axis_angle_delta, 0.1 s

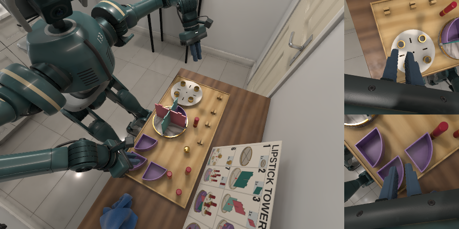R 412 -229 135, 25 34 -91, 89 -44 9, 14. L 437 278 209, 41 -22 -88, -46 -89 1, 14. Base. Camera 598 -297 701, -23 45 -86, 89 45 0

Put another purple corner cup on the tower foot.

right position: 0.7 0.4 -3.7; rotation: -0.51 0.61 0.61 7.7
left position: -0.1 0.4 0.2; rotation: 0.17 -0.27 0.95 0.9
base: 0.0 0.0 0.0
